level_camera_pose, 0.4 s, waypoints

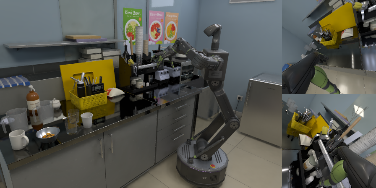R 164 388 2148, -33 94 9, -94 -33 -1, 58, tips 16 -2 124, 14 96 125, 6 44 66, -9 41 59, -21 41 54. L 206 317 1562, 0 100 0, 99 0 -17, 96, tips 15 12 123, 21 -106 124, 4 -106 125, -13 -107 122, -28 -104 102. Base. Camera 707, 1 33 94, 100 -2 0
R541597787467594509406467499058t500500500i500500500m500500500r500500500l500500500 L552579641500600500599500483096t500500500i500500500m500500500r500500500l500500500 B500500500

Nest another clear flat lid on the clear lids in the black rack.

R523592799483598510402483499043t500508501i500493501r500500501 L551579641
